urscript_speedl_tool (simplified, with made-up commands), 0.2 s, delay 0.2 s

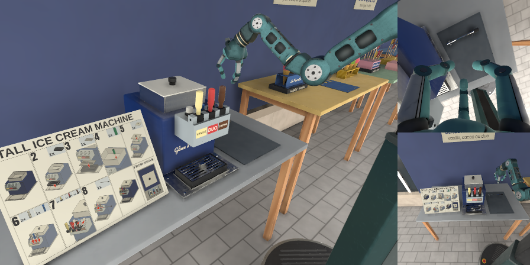R 152 282 1041, -3 97 24, 97 9 -22, 42, tips 0 -29 153, 25 14 152, -25 15 152. Base. Camera 1312, 2 47 88, 100 -5 0

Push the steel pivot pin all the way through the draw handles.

speedl(in_tool([0.194, 0.013, 0.113, 0.24, -0.05, 0.17]), a=5)
rq_move(184)
set_thumb([0.000, 0.000, 0.000])
set_index([0.000, 0.000, 0.000])
set_middle([0.000, 0.000, 0.000])
set_base([0.000, 0.000, 0.00])
